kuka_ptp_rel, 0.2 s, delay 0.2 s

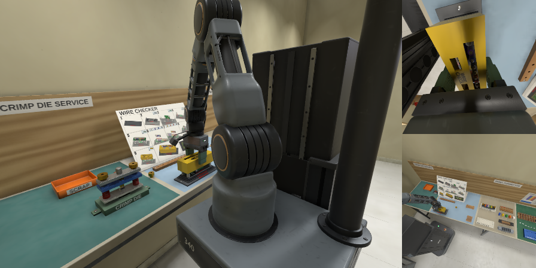R joints 111 19 126 1 35 -120, -69 -335 72, 1 0 -100, 14 -99 0, 58. Torso joints 467. Base. Camera 362 225 366, -61 -75 -26, -77 64 -3

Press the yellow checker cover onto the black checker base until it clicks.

PTP_REL {A1 0.02, A2 0.19, A3 0.01, A4 0.00, A5 -0.20, A6 -0.02}
GRIP(47.7)
